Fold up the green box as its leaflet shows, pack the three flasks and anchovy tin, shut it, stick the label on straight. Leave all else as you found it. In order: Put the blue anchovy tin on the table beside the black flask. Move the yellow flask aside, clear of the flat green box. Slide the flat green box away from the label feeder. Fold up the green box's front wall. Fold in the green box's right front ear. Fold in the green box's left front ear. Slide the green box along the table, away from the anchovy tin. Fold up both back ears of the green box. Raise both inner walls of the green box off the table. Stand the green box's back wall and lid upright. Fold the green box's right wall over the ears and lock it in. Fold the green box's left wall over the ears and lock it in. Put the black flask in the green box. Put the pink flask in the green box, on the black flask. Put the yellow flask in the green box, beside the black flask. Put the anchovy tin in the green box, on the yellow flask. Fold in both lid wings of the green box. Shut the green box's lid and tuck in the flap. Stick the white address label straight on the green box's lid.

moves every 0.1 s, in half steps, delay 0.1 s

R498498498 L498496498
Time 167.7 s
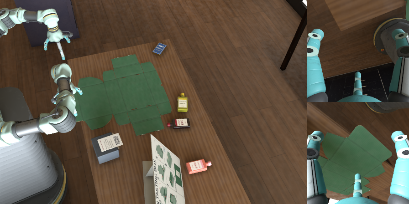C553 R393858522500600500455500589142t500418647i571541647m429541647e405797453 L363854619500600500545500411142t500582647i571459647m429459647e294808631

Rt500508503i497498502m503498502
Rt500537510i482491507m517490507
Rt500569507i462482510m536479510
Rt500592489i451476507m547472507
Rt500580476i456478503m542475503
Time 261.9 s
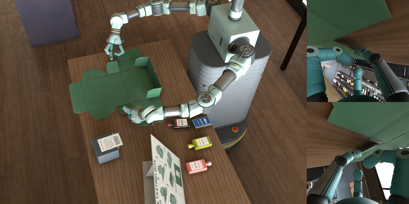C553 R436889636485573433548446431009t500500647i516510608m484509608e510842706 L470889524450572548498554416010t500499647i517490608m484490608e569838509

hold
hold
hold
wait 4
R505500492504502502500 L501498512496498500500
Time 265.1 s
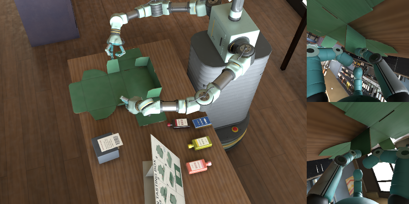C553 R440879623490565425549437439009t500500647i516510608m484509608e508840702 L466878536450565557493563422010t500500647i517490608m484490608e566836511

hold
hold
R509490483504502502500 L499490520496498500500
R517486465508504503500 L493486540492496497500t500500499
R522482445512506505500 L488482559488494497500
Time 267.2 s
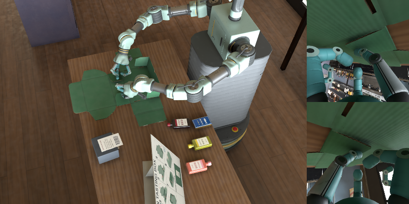C553 R448890596477579444545457421011t500503645i516510608m484509608e506840684 L458890564450580534506542410011t500499646i517490608m484490608e555833523

R498468522494496496500t500495503 L510464479508504503500
R491444545488494495500 L515442455514506503500t500503501
R483426565482492495500 L523426438518508505500t500502501
R477428587478490494500 L530430416520510505500
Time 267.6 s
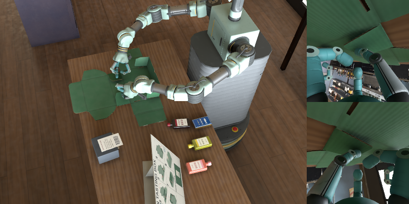C553 R448887598479578442545455423010t500499648i516510608m484509608e506839687 L459887561450578537504545411010t500500647i517490608m484490608e557833521

R474442600478488494500t500500499 L533442402521510508500t500499500
R476460605486492493500t500502499 L538460401516508503500
R484472603496496494500 L543472405506504496500
R499476592514504495500 L550476423491496487500
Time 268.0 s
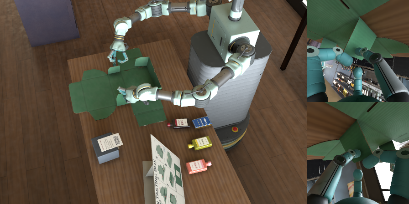C553 R444878612484572433548446431010t500499647i516510608m484509608e507837698 L463877547450572548499554416010t500501647i517490608m484490608e564832513

R512474585530510496500 L555474438477490480500
R520472576542516495500 L560472448468484474500
R523472570544518497500 L557474456464482473500
R518480550534514497500 L543480467472486478500
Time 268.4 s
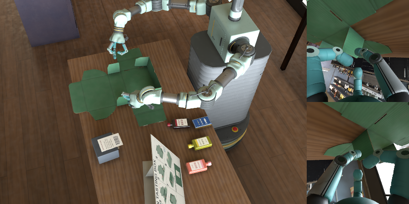C553 R444874627484582445543455421009t500500647i516510608m484509608e508828706 L472873535456582538508545411010t500500647i517490608m484490608e570823507

L525488482
hold
hold
hold
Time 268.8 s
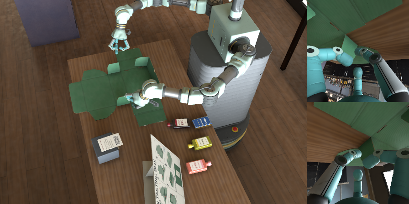C553 R446872633482588455538464415009t500500647i516510608m484509608e508824707 L476872531461588527515536408010t500500647i517490608m484490608e570819507

hold
Lt500504502i501500504m499500504
Lt500524507i508495521m492495521
Lt500547508i529483537m471483537
Lt500565501i543475534m457475534
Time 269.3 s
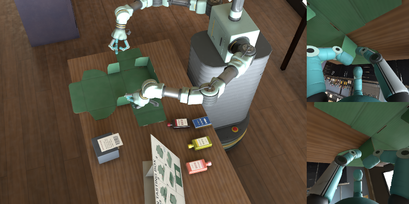C553 R446872632483588456538465415009t500500647i516510608m484509608e508824707 L476872531461588527516535408015t500506649i518490614m482490614e570819507

Lt500557495i546473518m454474518
Lt500539491
Li515491499m484491499
Li505497499
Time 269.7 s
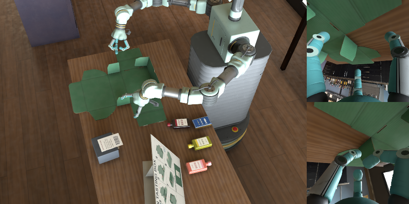C553 R446872632483588456538464415009t500500647i516510608m484509608e508824707 L476872531461588527516535408135t500575650i566462648m435462648e570819507

hold
Rt500496501i501500504m499501504 Lt500501500
Rt500476507i509504521m492505521 Lm501500500
Rt500450508i529516537m471517537
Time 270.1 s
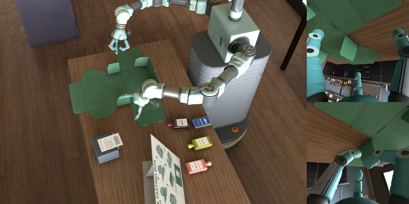C553 R446872632483588456538464415011t500498648i517510611m483510610e508824707 L476872531461588527516535408142t500582646i571459647m428459647e570819507

Rt500431501i544525534m457525535
Rt500440493i546527518m454527518
hold
Ri515509498m485509498
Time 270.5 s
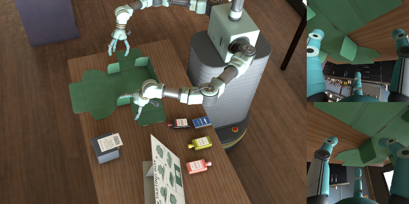C553 R446872632483588456538464415115t500433652i556532648m444532648e508824707 L476872531461588527516535408142t500582647i571459647m429459647e570819507

hold
hold
R506492506504486506500t500509500i493496500m508495500 L506494498494514504500t500491500i493504500m507504500
R507488513507470511500t500513500i490494500m511493500 L512490495488530505500t500488500i490506500m510506500
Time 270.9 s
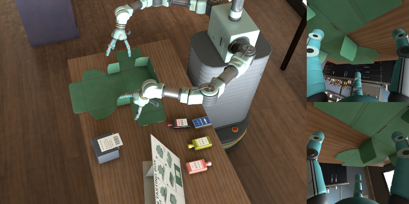C553 R446872632483588456538464415142t500418647i571541647m429541646e508824707 L476872531461588527516535408142t500582647i571459647m429459647e570819507

R509484517511458517500i490494500m510494500 L517486491483542507500t500489500i491506500
R509484519513452517500t500508499i491495499m509494499 L519484489481548509500t500491499i491505499m508505499
R509484519513452519500t500506500i491495500m510494500 L519482489479548508500t500494500i491505500m508505500
R509484519513452517500t500505500i490494500m510494500 L517482491479550508500t500495500i491505500m509505500
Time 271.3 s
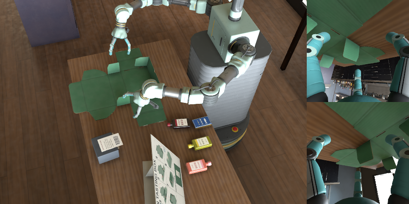C553 R447871634484589457555472422120t500432647i559534647m441534647e508822708 L478871530463589528498529404122t500569647i560466647m440465647e571817506

R509484519513452517500t500505500i490494500m511494500 L517482491479550508500t500495500i490506500m509506500
R509484519513452517500t500507500i490494500m511494500 L517484491479548508500t500493500i490506500m509505500
R509484519513452519500t500508500i490494500m510494500 L519484491479548508500t500492500i491506500m509505500
R511484519513450519500t500508500i490494500m511494500 L519484489479548508500t500492500i490506500m510506500
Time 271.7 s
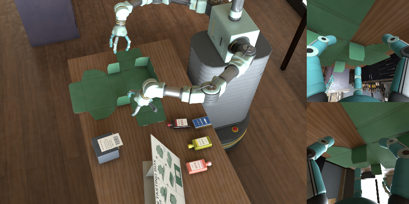C553 R448869637487590459576483438097t500439647i547527647m454527647e508820708 L480869528466590527471517406100t500562647i548472647m451472647e571815506

R511484519513450519500t500508500i490494500m510494500 L519484489479550508500t500492500i490506500m510506500
R511486519513450517500t500508500i490494500m510494500 L519488489479550506500t500492500i490506500m510506500
R511490519511452517500t500509500i489494500m510494500 L519490489479548506500t500492500i489506500m510506500
R509492519511452517500t500511500i489494500m510494500 L519492491481548507500t500491500i489506500m511506500
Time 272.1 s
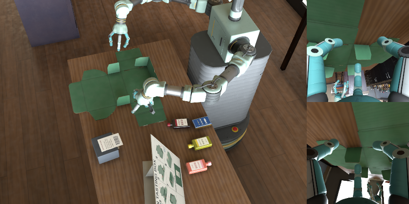C553 R449867640488592462591495459073t500449647i536521647m465520647e509817710 L483867526469592526446505416077t500552647i537479647m462478647e572813506

R509496519511450517500t500512500i489494500m511494500 L519496491481550507500t500488500i489506500m511506500
R509500517511450515500t500512500i489494500m511494500 L519500491483550507500t500488500i489506500m511507500
R511502517511450515500t500512500i489494500m511494500 L517502489483550507500t500488500i489507500m511507500
R511504519511450513500t500513500i495497500m505497500 L517504489483550507500t500488500i493504500m511506500
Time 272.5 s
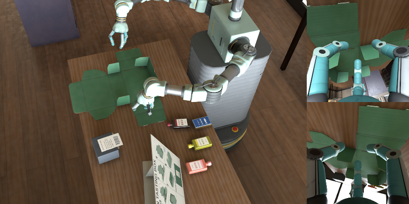C553 R450867643490593465599506489042t500464647i522513647m479512647e509815711 L486866525473593524424494436046t500537647i523486647m475486647e573811505

R511504519511450515500t500513500i495497500m505497500 L517504489483550507500t500488500i494503500m506503500
R509504519509450513500t500513500 L519504489485550507500t500488500i496502499m505502499
R509504519509450513500t500507497i488493495m511494495 L519504489485552507500t500496499i495503498m505503498
R509504519509448513500t500503500i498499500m501500500 L519504489485552507500t500489495i483510491m517510491
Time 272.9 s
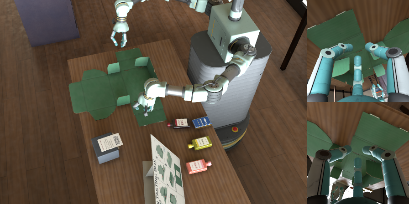C553 R451868646492594468598513513024t500478647i517510647m484509647e510815711 L488867523476594523411488456027t500525647i517490647m483490647e574811505

R509504519509448513500t500502500 L517504491486552505500t500496499i499501499m501501499
R509504519507448513500i504502502 L517504491486550505500t500489496i490506494m510506494
R509504519507448513500 L517504491488550505500t500503503i508495504m492495504
R508504521507448511500m499500500 L519504491488552505500t500501501i501500501m499500501
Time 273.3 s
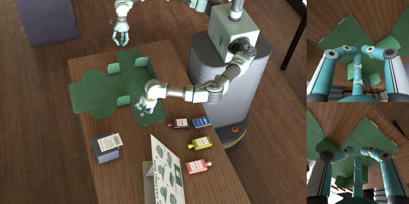C553 R452869649495595470588518543018t500482646i514508647m486509647e510814712 L491869521479595522403482487005t500515644i508496642m492496642e574810504

R511504519507448511500 L519504489488552505500t500494498i493504496m508504496
R511504519507448511500 L519504489488552505500t500500501i505497502m496497502
R511504517507448511500 L519504489488552505500i506496503m494496503
R509504517507448511500 L519504489490552505500
